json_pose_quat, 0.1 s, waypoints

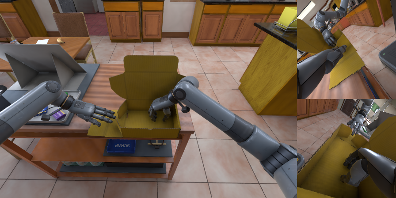R 525 -53 869, -5 -3 -100, 18 98 -4, 29, tips 16 24 124, 26 70 125, 6 68 124, -15 70 121. L 505 262 860, 1 -15 -99, 1 99 -15, 28, tips 58 -103 74, 33 -143 96, 6 -152 102, -22 -141 101. Base. Head 0 45. Camera 129 0 1398, 71 0 -71, 0 -100 0
{"right": {"position": [0.525, -0.053, 0.869], "rotation": [0.025, -0.092, -0.995, 0.017], "gripper": 0.029, "thumb": [0.016, 0.024, 0.124], "index": [0.026, 0.070, 0.125], "middle": [0.006, 0.068, 0.124], "ring": [-0.015, 0.070, 0.121]}, "left": {"position": [0.505, 0.262, 0.860], "rotation": [0.003, 0.004, 0.997, -0.074], "gripper": 0.028, "thumb": [0.058, -0.103, 0.074], "index": [0.033, -0.143, 0.096], "middle": [0.006, -0.152, 0.102], "ring": [-0.022, -0.141, 0.101]}, "base": [0.000, 0.000, 0.000], "head": [0.000, 0.785]}

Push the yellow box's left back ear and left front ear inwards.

{"right": {"position": [0.525, -0.054, 0.861], "rotation": [0.032, -0.092, -0.995, 0.023], "gripper": 0.035, "index": [0.026, 0.075, 0.126], "middle": [0.006, 0.077, 0.128], "ring": [-0.014, 0.070, 0.121]}, "left": {"position": [0.505, 0.243, 0.855], "rotation": [0.004, 0.003, 0.997, -0.074], "thumb": [0.058, -0.104, 0.074], "index": [0.033, -0.142, 0.097], "ring": [-0.022, -0.144, 0.097]}}
